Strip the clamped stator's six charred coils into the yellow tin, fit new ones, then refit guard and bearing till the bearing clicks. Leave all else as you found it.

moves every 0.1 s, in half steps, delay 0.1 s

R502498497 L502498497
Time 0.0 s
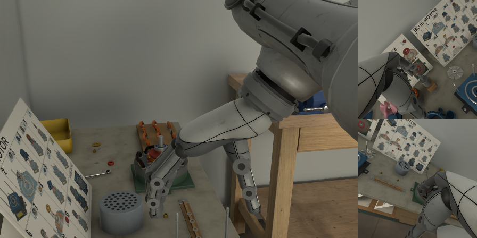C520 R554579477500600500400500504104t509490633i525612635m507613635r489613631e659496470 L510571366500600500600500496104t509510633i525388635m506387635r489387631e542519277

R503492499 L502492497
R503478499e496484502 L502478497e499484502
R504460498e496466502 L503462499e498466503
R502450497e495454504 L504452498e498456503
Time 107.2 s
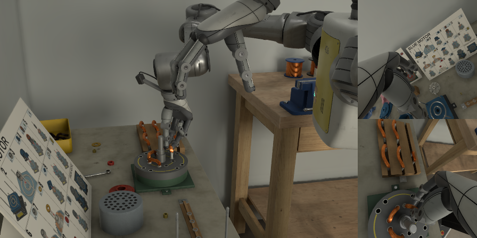C520 R494620518479592468550538578003t517540634i526559635m507559635r489547560e521543592 L516548417500600500597500524104t509510633i525388635m506387635r489387631e576513345

Rt499511496
Rt499511496
R502498501498500499500t499511496
Rt499511497
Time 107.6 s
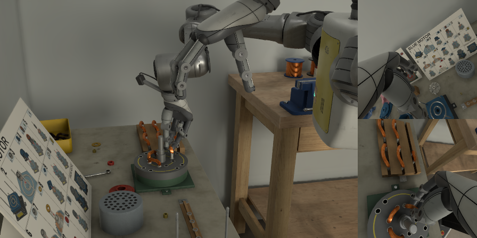C520 R494620518479592468550538578003t517540634i526559635m507559635r489547560e521543592 L516548417500600500597500524104t509510633i525388635m506387635r489387631e576513345

Rt499511497
R503502502t499511497
R503508502t499512496
R502512501t499512496
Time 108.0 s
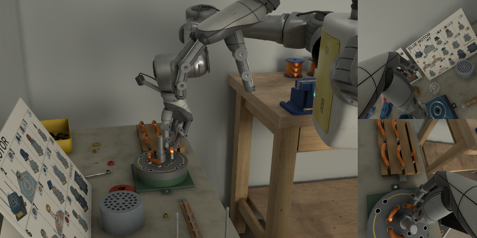C520 R494620518479592467550539578003t517540634i526559635m507559635r489547560e521544592 L516548417500600500597500524104t509510633i525388635m506387635r489387631e576513345

R502512501t499512496
R502510501t499506498i499497499m500498499
R503506502t500499500i500499500m500499500
Ri500501500m500501500
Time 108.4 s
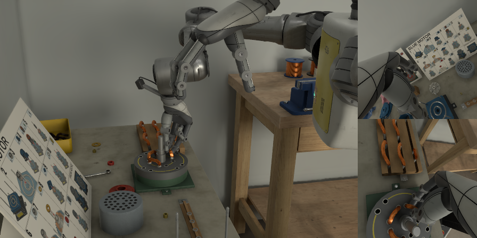C520 R494623518479592467550539578004t517539634i526559635m507559635r489547560e521545592 L516548417500600500597500524104t509510633i525388635m506387635r489387631e576513345

hold
Rt500500499i500502500m500501500
Rt500499500m500502500
Rt499495500i500505500m500505500
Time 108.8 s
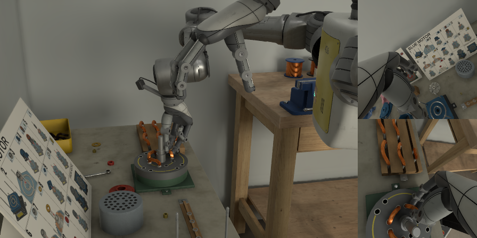C520 R494623518479592467550539578007t516538634i526561635m507560636r489547560e521546592 L516548417500600500597500524104t509510633i525388635m506387635r489387631e576513345

Ri500506500m500507500r500498505
hold
Rt499496501r500499506
R500490500r500499506
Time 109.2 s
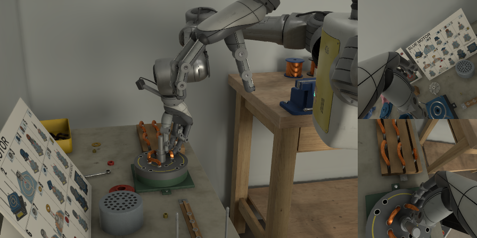C520 R495623518479592467550539578015t516535634i526567635m507567636r489545565e521546592 L516548417500600500597500524104t509510633i525388635m506387635r489387631e576513345

R500470500t499496501r500499505
R502446501t499495501
R503420502t500498500r500499502
R502418504500506500500t500501500
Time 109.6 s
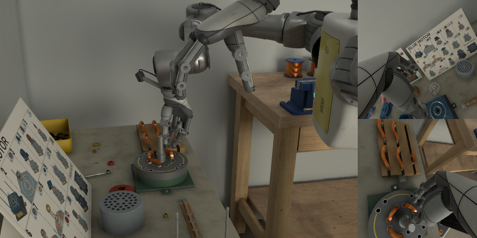C520 R494615518479592467550539578020t515532635i526567635m507568636r489544570e521542592 L515548417500600500597500524104t509510633i525388635m506387635r489387631e576513345

R504444505500520500500
R504474508500532500500t500502500i500499500m500499500
R502490508501538498500t500502500
R502494508501540498500
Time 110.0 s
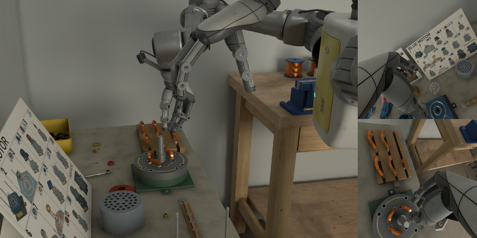C520 R495605519474592471562539569017t516533635i526567635m507567636r489543571e522535593 L516548417500600500597500524104t509510633i525388635m506387635r489387631e576513345

R504494508501540498500e502490501
R506496509500538500500
R505498511500538500500
R504500512500540500500
